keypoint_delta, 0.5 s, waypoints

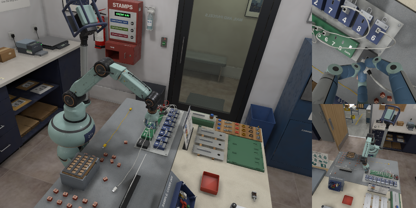R 48 958 1253, 5 98 22, -29 22 -93, 5, tips 0 -5 142, 13 3 145, -13 3 145. Base. Camera 2023, 4 53 85, 100 -8 0

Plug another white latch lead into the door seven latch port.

R585500651462508376458475363t500512493i470491479m531491478
